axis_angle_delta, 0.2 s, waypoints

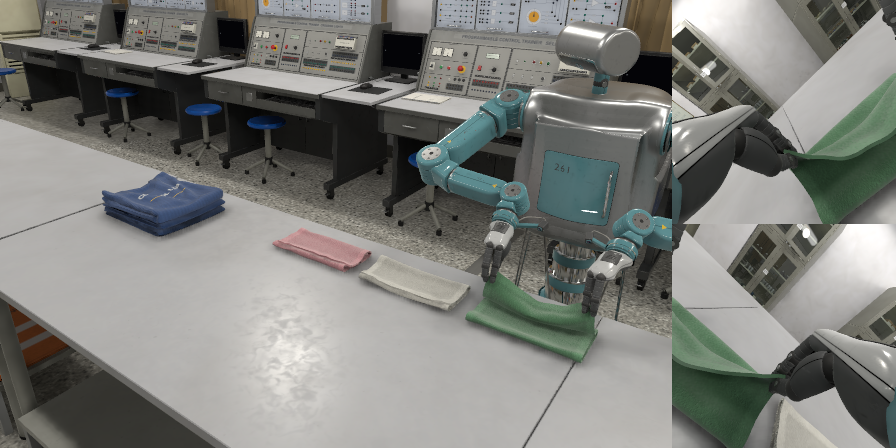R 561 -56 895, 37 2 -93, 93 6 37, 0, tips 16 35 125, 22 49 125, 5 50 127. L 560 173 895, 37 -2 -93, -93 5 -37, 0, tips 15 -37 125, 22 -49 125, 4 -47 126. Base. Camera 1741 376 1598, -72 -55 -42, -61 79 0

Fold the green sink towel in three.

right position: -0.1 0.0 0.0; thumb: 0.4 3.8 -1.9; index: -0.4 -2.4 -1.4; middle: -0.1 -1.5 -0.8
left position: 0.0 0.1 0.0; thumb: 0.5 -3.6 -1.9; index: -0.4 2.4 -1.3; middle: 0.1 1.2 -0.8
base: -0.2 0.0 0.0
